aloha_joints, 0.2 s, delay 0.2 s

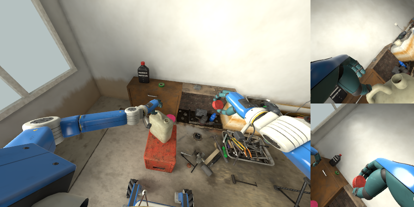R joints 3 62 -2 141 31 -47 38, 516 -213 755, 58 21 -79, 74 27 61, 35, tips 15 21 124, 21 71 125, 4 72 125. L joints 42 53 -64 107 -7 -32 76, 616 67 572, 47 -27 -84, -73 42 -55, 35, tips 15 -21 125, 21 -71 125, 4 -71 125. Torso joints 305. Base. Head 9 44. Camera 134 12 1099, 71 11 -70, 15 -99 0
[0.730, 0.916, -1.117, 1.874, -0.129, -0.552, 1.329, 0.36, 0.015, -0.021, 0.125, 0.021, -0.071, 0.125, 0.004, -0.071, 0.125, 0.054, 1.075, -0.040, 2.459, 0.548, -0.824, 0.671, 0.37, 0.015, 0.021, 0.124, 0.021, 0.071, 0.125, 0.004, 0.072, 0.125, 0.305, 0.000, 0.000, 0.000, 0.155, 0.772]

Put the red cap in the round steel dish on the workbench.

[0.716, 1.181, -1.047, 2.163, -0.050, -0.642, 1.378, 0.34, 0.015, -0.022, 0.124, 0.021, -0.071, 0.125, 0.004, -0.070, 0.125, 0.056, 1.077, -0.038, 2.459, 0.550, -0.825, 0.672, 0.20, 0.017, 0.045, 0.118, 0.020, 0.056, 0.121, 0.005, 0.064, 0.123, 0.304, 0.000, 0.000, 0.000, 0.154, 0.772]
